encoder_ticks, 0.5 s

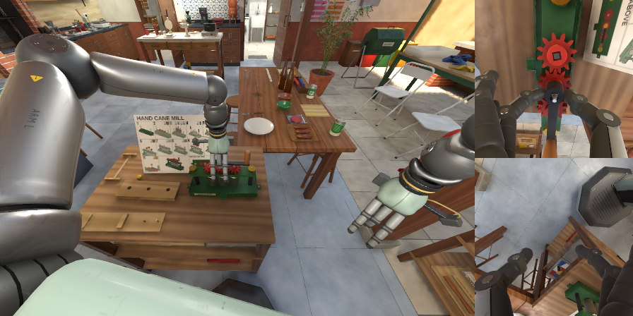R joints 133 62 -125 128 -81 17 7, 415 -320 232, 1 0 -100, -81 59 0, 61, tips 0 -40 145, 23 103 129, 0 38 147, -23 102 129. L joints 116 30 -122 98 -68 19 -13, 553 178 185, 0 -1 -100, 98 19 0, 23, tips 0 22 144, 23 -82 143, 0 -19 147, -23 -88 141. Torso joints 743. Base. Camera 134 16 671, 68 15 -72, 22 -98 0
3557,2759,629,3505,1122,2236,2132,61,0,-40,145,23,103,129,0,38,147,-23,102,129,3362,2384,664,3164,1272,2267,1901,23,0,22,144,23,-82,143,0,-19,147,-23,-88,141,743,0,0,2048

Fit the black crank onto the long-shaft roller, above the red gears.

3557,2759,629,3505,1122,2236,2132,60,0,-40,145,23,103,128,0,39,147,-23,102,129,3362,2384,664,3165,1272,2267,1901,34,0,28,145,23,-84,142,0,-26,147,-23,-88,140,743,0,0,2048
